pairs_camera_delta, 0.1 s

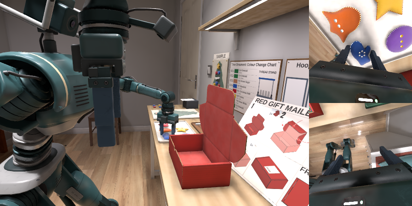R -67 28 273, 1 98 22, 13 22 -97, 110. L 71 173 966, 0 97 24, 81 14 -57, 61. Base. Camera 398, -1 -98 -22

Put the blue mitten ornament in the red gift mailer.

L: position x=+0 y=+0 z=+0 grip=-16 | base forward=+0 left=+0 turn_left=+0.0
